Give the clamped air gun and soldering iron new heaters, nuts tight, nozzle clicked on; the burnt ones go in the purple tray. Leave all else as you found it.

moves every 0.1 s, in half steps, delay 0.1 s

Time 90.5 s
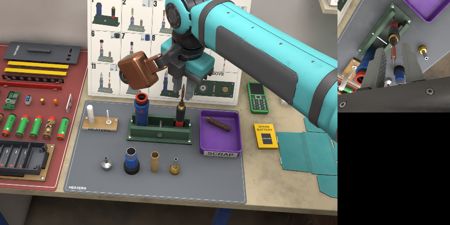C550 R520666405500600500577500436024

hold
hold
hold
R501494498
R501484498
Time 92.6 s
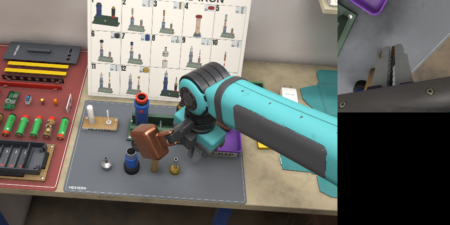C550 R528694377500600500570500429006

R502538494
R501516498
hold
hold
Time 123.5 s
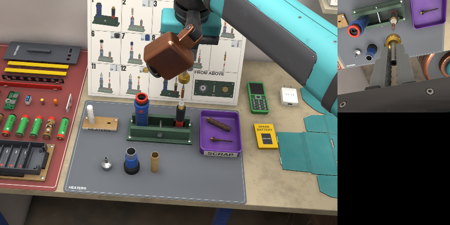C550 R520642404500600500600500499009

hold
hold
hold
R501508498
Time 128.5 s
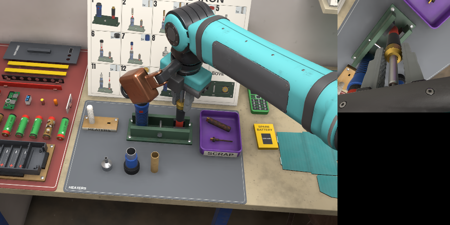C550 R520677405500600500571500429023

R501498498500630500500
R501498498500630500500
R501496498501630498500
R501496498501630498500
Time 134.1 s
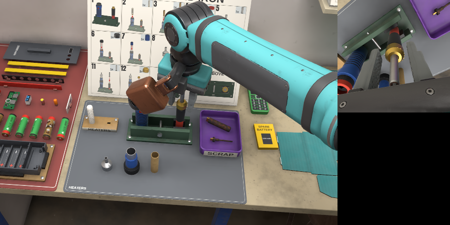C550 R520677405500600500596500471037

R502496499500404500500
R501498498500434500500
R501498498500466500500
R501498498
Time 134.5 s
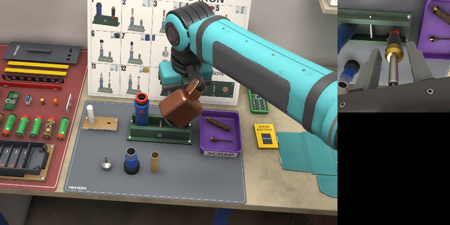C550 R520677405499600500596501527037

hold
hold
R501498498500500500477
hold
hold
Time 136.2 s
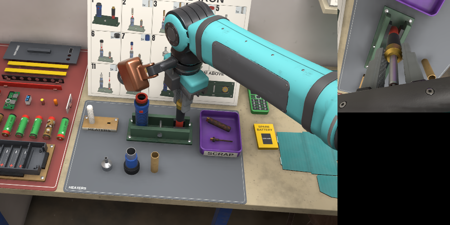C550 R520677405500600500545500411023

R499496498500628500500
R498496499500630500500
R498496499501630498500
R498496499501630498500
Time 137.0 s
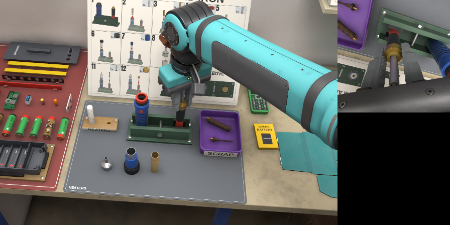C550 R520677405500600499408500461023

R500496500502630499500
R500496500501630498500
R501496498501630498500
R501496498501630498500
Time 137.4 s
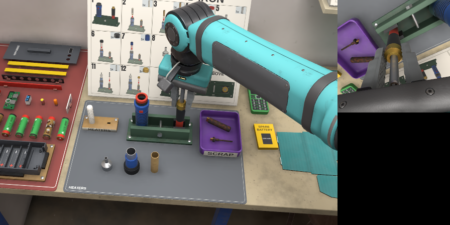C550 R520677405500600500409500542023

R501496498501630498500
R501496498500630500500
R501496498500628500500
R501496498500628500500
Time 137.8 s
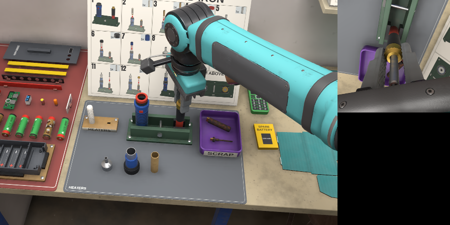C550 R520677405500600500469500595023

R501496498500630500500
R501496498500620500500
R501496498500598500500
R501496498500566500500
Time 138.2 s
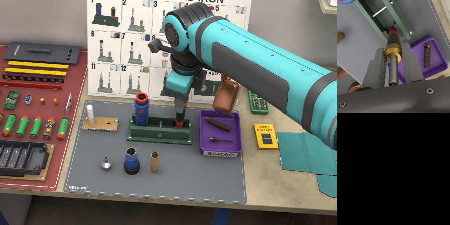C550 R520677405500600500547500588023

R501496498500534500500
R501496498500512500514
hold
hold
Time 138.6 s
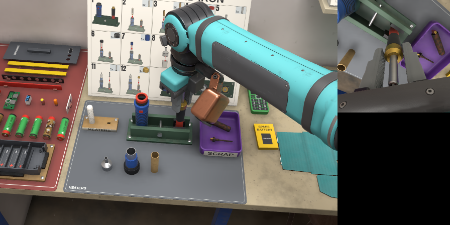C550 R520677405500600500571500570037

hold
R501498498500486500500
R501498498500460500500
R501498498500428500500
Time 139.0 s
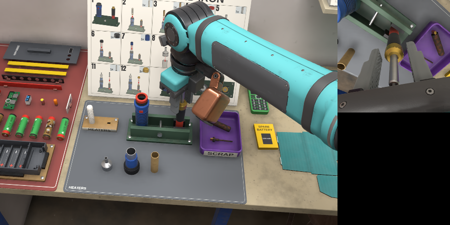C550 R520677405500600500568500574037

R501498498500398500500
R501496498500380500500
R501496498500372500500
R500498500500370500500
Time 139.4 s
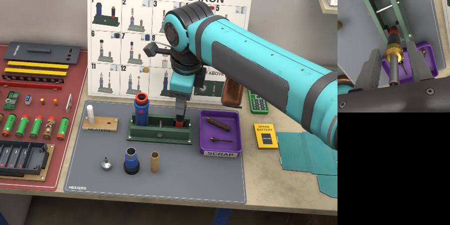C550 R520677405500600500510500599037

R500498500500370500500
R501498498500370500500
R501498498500372500500
R502498499501372502500
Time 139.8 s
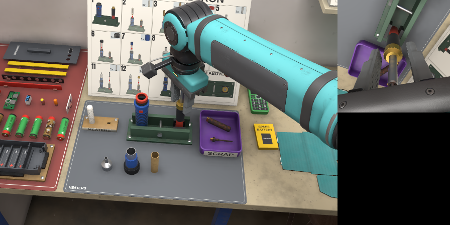C550 R520677405500600499434501575037

R502498499501370502500
R502496499501370502500
R501496498500370500500
R501498498500370500500
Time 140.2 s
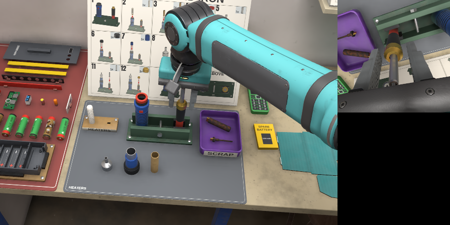C550 R520677405500600500400500503037

R501498498500370500500
R501498498501370502500
R501498498501372502500
R501498498499372502500
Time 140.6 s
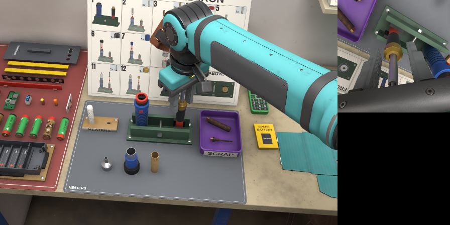C550 R520677405501600500430500428037

R501498498500370500500
R501496498500370500500
R502496499499370502500
R502496499499370502500
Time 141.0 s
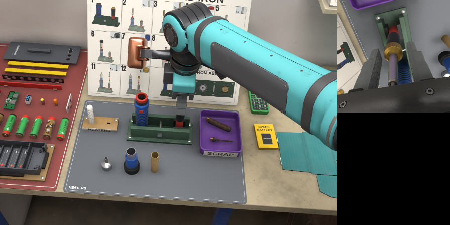C550 R520677405500600501505501400037

R502498499500370500500
R501498498500370500500
R501498498498370499500
R500498500498372499500
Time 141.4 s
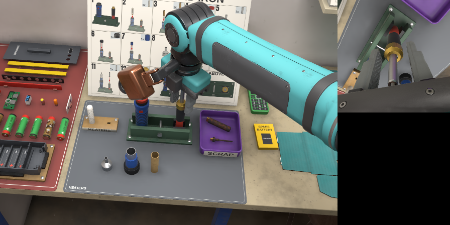C550 R520677405500600501577501436037

R500498500500372500500
R501498498500382500500
R501498498500398500500
R501498498500430500500
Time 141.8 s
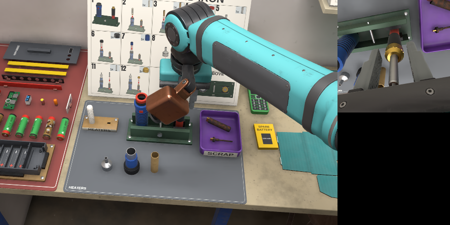C550 R520677405499600500600501509037

R501498498500464500500
hold
hold
hold
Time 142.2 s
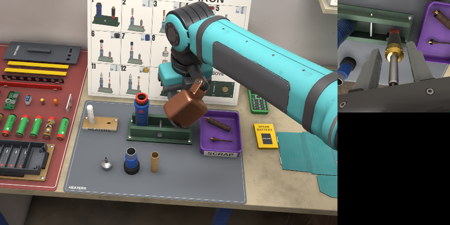C550 R520677405499600500595501532037

R501496498500500500477
hold
hold
R501498498
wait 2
R501498498500512500500
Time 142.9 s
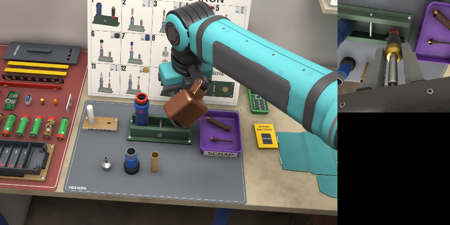C550 R520677405500600500595500532024

R501498498500536500500
R501498498500570500500
R501498498500600500500
R499498498500618500500
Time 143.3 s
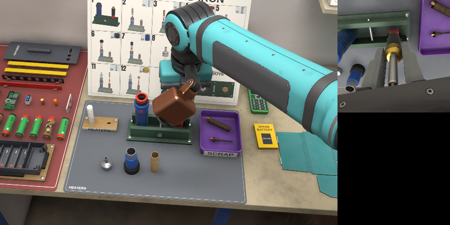C550 R520677405500600500600500504024

R499498498500626500500
R499498498500630500500
R501498498500630500500
R501498498500630500500
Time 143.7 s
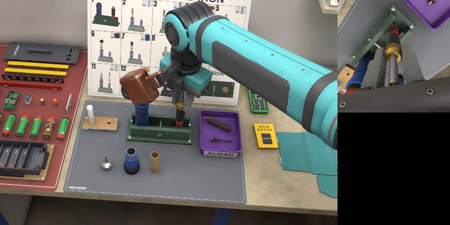C550 R520677405500600500573500431024

R501498498500630500500
R501498498500630500500
R499498498500630500500
R499498498501630498500
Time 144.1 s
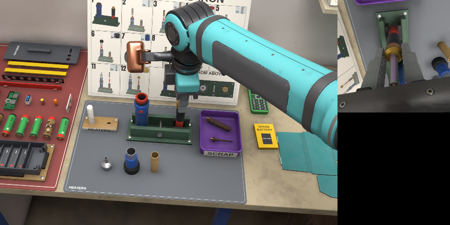C550 R520677405500600500499500400024

R499498498501630498500
R501498498501630498500
R501498498502628501500
R500498500502628501500
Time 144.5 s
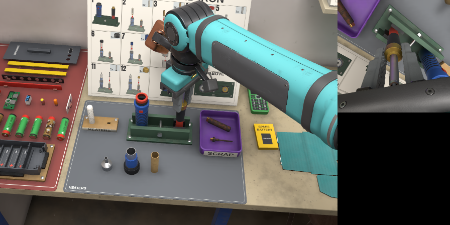C550 R520677405500600499426500433023

R501498498501630498500
R501498498501630498500
R501496498501630498500
R501496498501630498500
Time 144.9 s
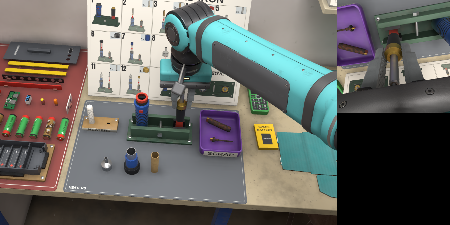C550 R520677405500600500400500509023

R501496498501630498500
R501496498500630500500
R501496498498630499500
R501496498498630499500
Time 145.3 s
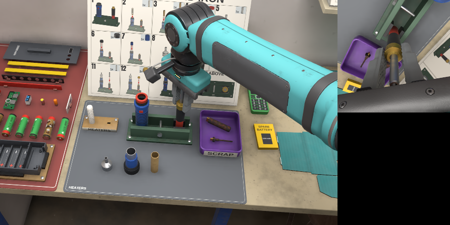C550 R520677405500600500439500579023

R501496498498630499500
R501496498498630499500
R499496498498630499500
R499496498500618500500
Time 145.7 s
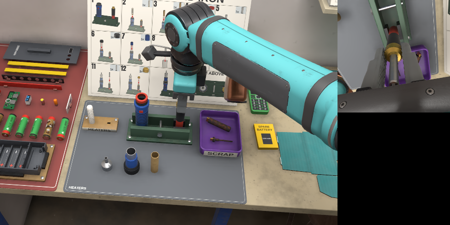C550 R520677405500600500517500599023

R501496498500598500500
R501496498500566500500
R501496498499534502500
R501496498499512502514
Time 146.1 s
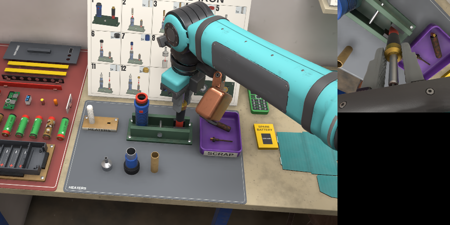C550 R520677405500600500567500574023

hold
hold
hold
R500498500500484500500
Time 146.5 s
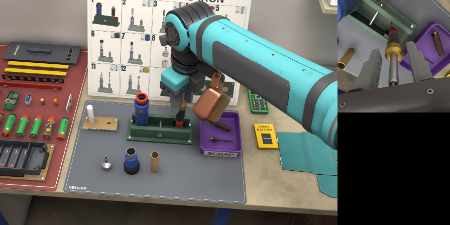C550 R520677405500600500569500572037

R500498500500456500500
R501498498500424500500
R501498498500396500500
R501498498500380500500
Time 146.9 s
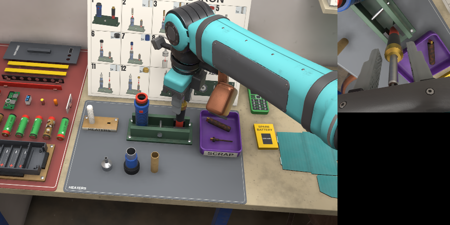C550 R520677405500600500543501590037

R501498498500372500500
R501498498502370501500
R501498498502370501500
R501498498502370501500
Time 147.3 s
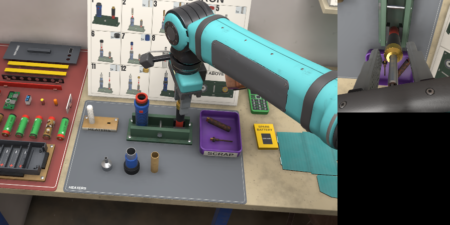C550 R520677405500600499465501594037

R501498498500370500500
R501498498500370500500
R502496499502370501500
R502496499501370502500
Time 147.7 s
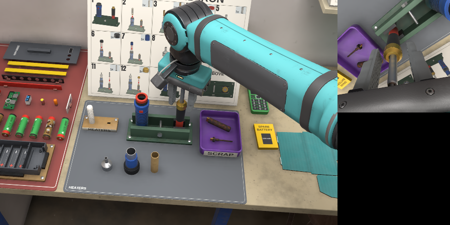C550 R520677405501600499407501538037

R502496499501370502500
R501498498500372500500
R501498498500372500500
R501498498500370500500
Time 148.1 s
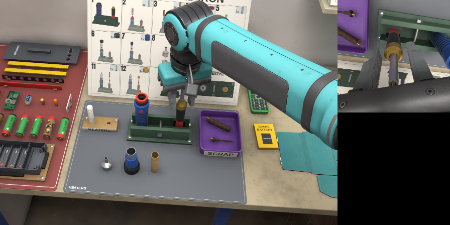C550 R520677405501600500409501458037

R501498498499370502500
R501498498499370502500
R501498498499370502500
R502498499499370502500
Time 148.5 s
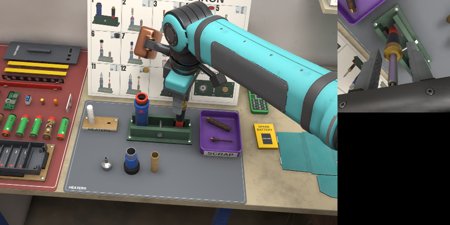C550 R520677405501600500469500405037

R502498499499370502500
R501496498500372500500
R501496498500372500500
R501496498500370500500
